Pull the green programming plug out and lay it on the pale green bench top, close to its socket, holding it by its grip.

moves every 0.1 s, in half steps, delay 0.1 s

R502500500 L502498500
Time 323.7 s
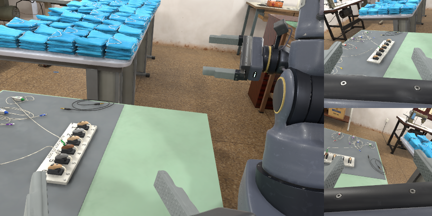C527 R535547413404507526521458588110e575467386 L492549301462507592591523536110e546474231

R491504504500500498500
R474510511496500493495 L502500500
R452520516492502485500
R433530521489504480489
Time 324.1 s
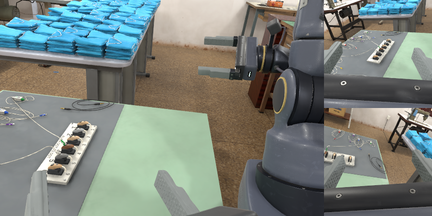C527 R531548415404511526519459589105e575467385 L492549301462507592591523536110e546474231

R422536517485504475500
R420538512482504469491
R423538505482504467500
R423536498482504467490
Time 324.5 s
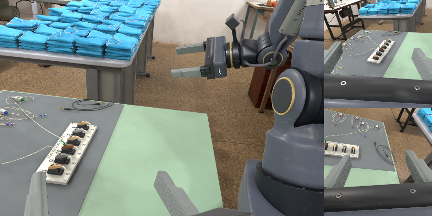C527 R514556418409532525514466593085e576465377 L492549301462507592591523536110e546474231

R428534491482504467500
R429532487483504465491
R434532483484504467500
R433532478482504467490
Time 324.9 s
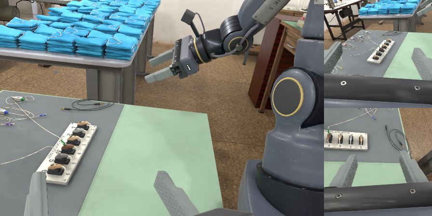C527 R497565416422559521509476597066e579465379 L492549301462507592591523536110e546474231

R436532475482504467500
R433532471484504467489
R432534467484504467500
R433536461482504467488e445546592
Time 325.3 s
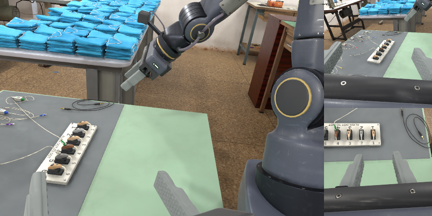C527 R484571411437576515507486599045e575468389 L492549301462507592591523536110e546474231

R432536457482504469500
R429540454482504469489
R427542446487502474500
R428546444492502484500
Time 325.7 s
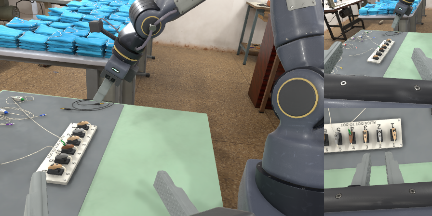C527 R468580402456590506508498600022e560480408 L492549301462507592591523536110e546474231

R435546446496500493500
R447546453
R462540464500500500500
R475532473
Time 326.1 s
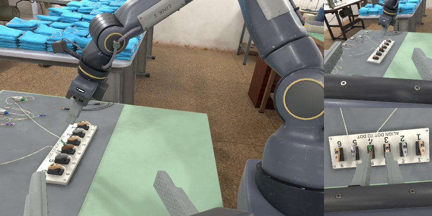C527 R454591391462592503508500600022e538493412 L492549301462507592591523536110e546474231

R487526481
R493518489
R499510494
hold
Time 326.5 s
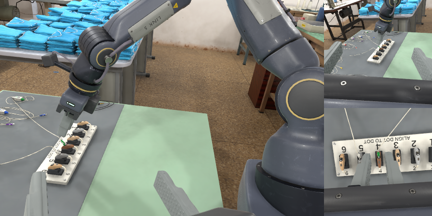C527 R452595388461592503508500600022e533496411 L492549301462507592591523536110e546474231

hold
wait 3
R504496501
hold
hold
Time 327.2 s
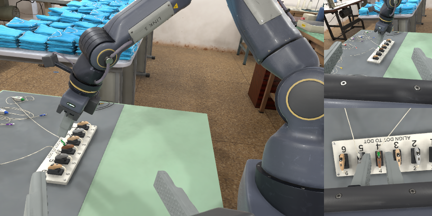C527 R452595388461592503508500600022e534495411 L492549301462507592591523536110e546474231

hold
R496506499
R492516500
R492526500
R494528500
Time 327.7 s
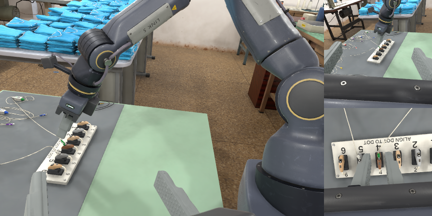C527 R451598388462592503508500600022e531498411 L492549301462507592591523536110e546474231

R494524500 L502498500
R494520500
R496514499
R500508498
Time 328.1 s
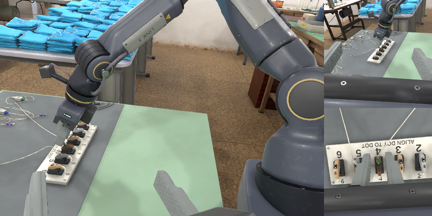C527 R449603388462592503508500600022e528501411 L492549301462507592591523536110e546474231

R502502500
hold
hold
R500498500500500500478
hold
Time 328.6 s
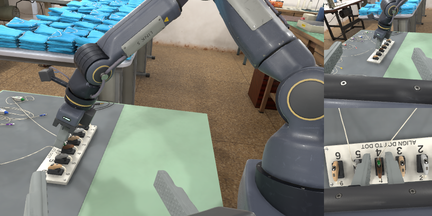C527 R449604388461592503508500600022e528501411 L492549301462507592591523536110e546474231

R502498500
hold
hold
hold
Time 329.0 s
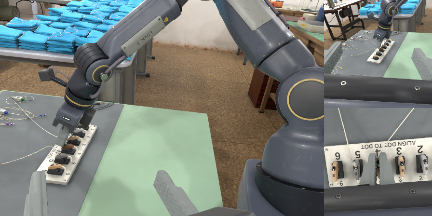C527 R449604388462592503508500600004e528501411 L492549301462507592591523536110e546474231

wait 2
R500496500
R498490499
R494484500
R490478500
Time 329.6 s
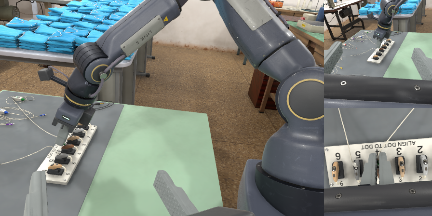C527 R448603388462592503508500600003e528501411 L492549301462507592591523536110e546474231

R492478500
R492482500
hold
hold
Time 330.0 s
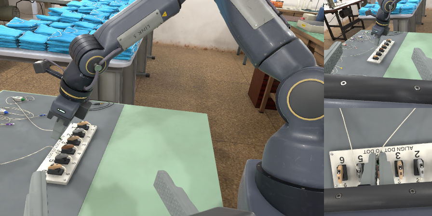C527 R446599388462592503508500600003e529500411 L492549301462507592591523536110e546474231

R502498500
hold
R504498501
R519494501500500498500
R536492505499500496500
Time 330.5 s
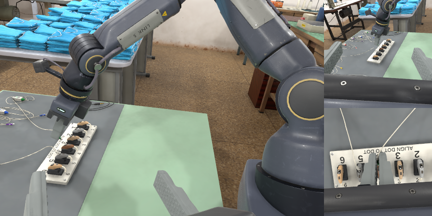C527 R447599388462592503508500600003e529500411 L492549301462507592591523536110e546474231

R564494509500500490500
R585502512499500486500
R596514513500500482500
R598528515499500480500
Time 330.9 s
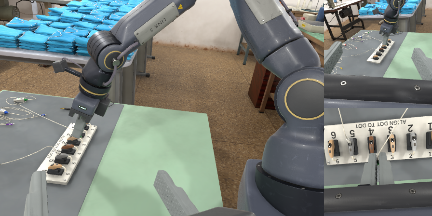C527 R462599391469595503508500600003e536495412 L492549301462507592591523536110e546474231

R583540512498500482500
R562544509499500488500
R538540505500500492500
R519528501
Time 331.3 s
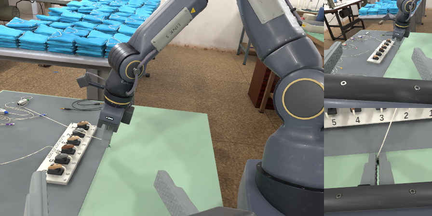C527 R478608393480598502508500600003e539495415 L492549301462507592591523536110e546474231

R508520500
R504512499
R504504499
hold
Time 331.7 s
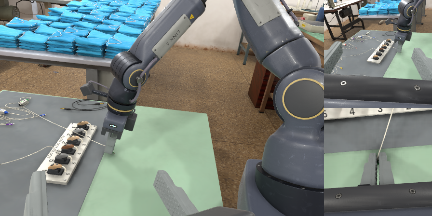C527 R479612393481598502508500600003e538496415 L492549301462507592591523536110e546474231

hold
hold
R500498500500500500527
hold
hold
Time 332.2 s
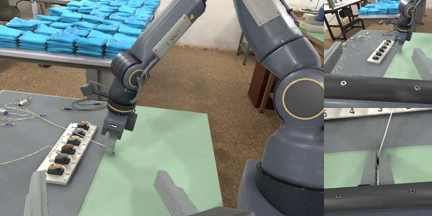C527 R479612393481598502508500600003e538496415 L492549301462507592591523536110e546474231

hold
hold
hold
R502498500
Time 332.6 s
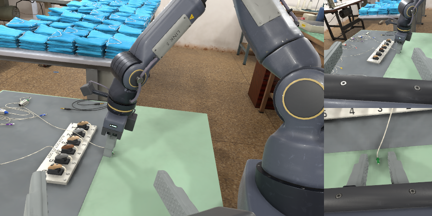C527 R479612393481598502508500600030e538496415 L492549301462507592591523536110e546474231

R504488499500500502500
R508472498501500504500
R514446499500500508500
R520424499501500512500
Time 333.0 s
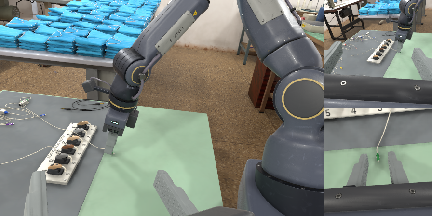C527 R480608393479598502508500600030e540494414 L492549301462507592591523536110e546474231

R528412497501500514500
R532406496502500516500
R530422497501500512500
R524444496500498508500
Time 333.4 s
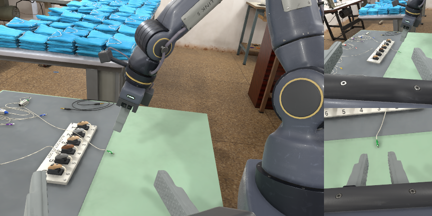C527 R486588393468595504508499600030e560478405 L492548301462507592591523536110e546474231

R514470499
hold
hold
hold
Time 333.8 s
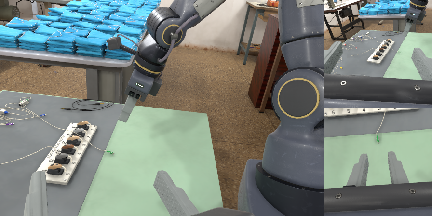C527 R488584392466594503508500600030e564476402 L492549301462507592591523536110e546474231

R502498500
hold
hold
hold
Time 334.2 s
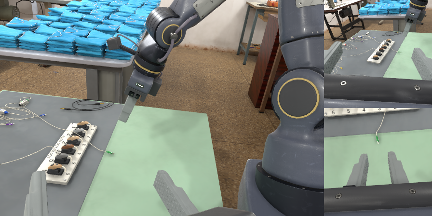C527 R488584392466594503508500600030e564476402 L492549301462507592591523536110e546474231

hold
hold
hold
hold
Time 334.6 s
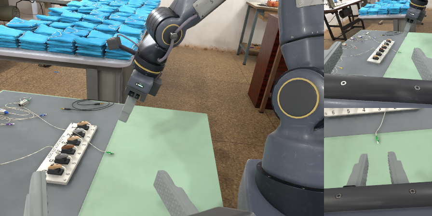C527 R488584392466594503508500600030e564476402 L492549301462507592591523536110e546474231

hold
hold
hold
hold
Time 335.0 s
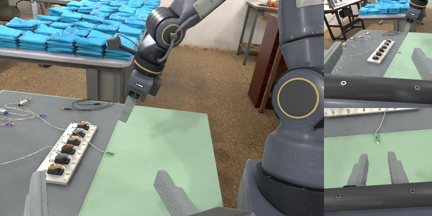C527 R488584392466594503508500600030e564476402 L492549301462507592591523536110e546474231

hold
hold
hold
hold
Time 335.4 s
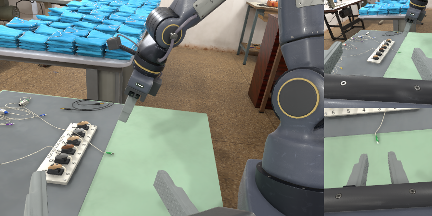C527 R488584392466594503508500600030e564476402 L492549301462507592591523536110e546474231

hold
hold
hold
hold
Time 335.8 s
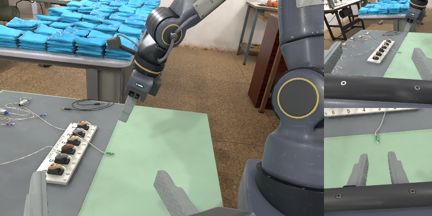C527 R488584392466594503508500600030e564476402 L492549301462507592591523536110e546474231

hold
hold
hold
hold
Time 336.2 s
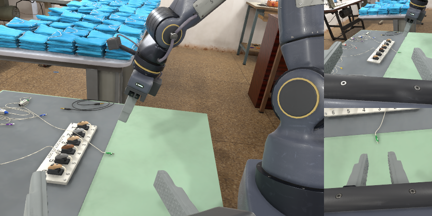C527 R488584392466594503508500600030e564476402 L492549301462507592591523536110e546474231

hold
hold
hold
hold
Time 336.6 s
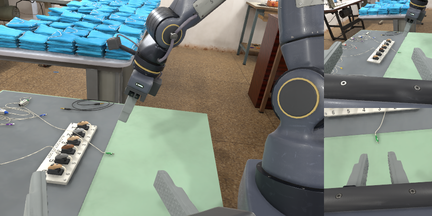C527 R488584392466594503508500600030e564476402 L492549301462507592591523536110e546474231

hold
hold
hold
hold
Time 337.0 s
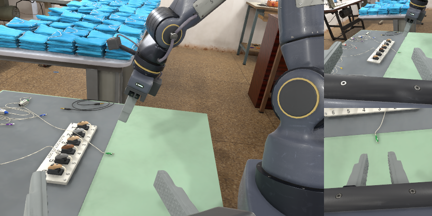C527 R488584392466594503508500600030e564476402 L492549301462507592591523536110e546474231

hold
hold
hold
hold
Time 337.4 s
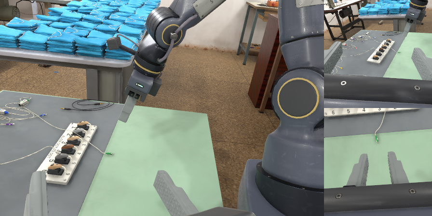C527 R488584392466594503508500600030e564476402 L492549301462507592591523536110e546474231

done
